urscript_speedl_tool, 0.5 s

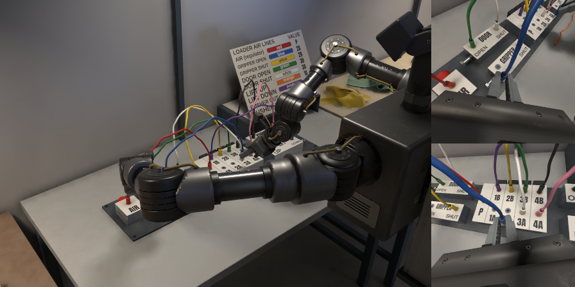R 104 882 1355, -60 71 37, 52 0 85, 12. L -161 884 1142, 26 71 66, 93 0 -36, 12. Base. Camera 1002, 0 53 85, 100 0 0

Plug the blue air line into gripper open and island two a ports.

speedl(in_tool([0.015, 0.011, 0.038, 0.00, 0.00, 0.00]), a=5) # right
rq_move(255) # right
speedl(in_tool([0.017, -0.013, 0.038, 0.00, 0.00, 0.00]), a=5) # left
rq_move(255) # left
set_base([0.000, 0.000, 0.000])
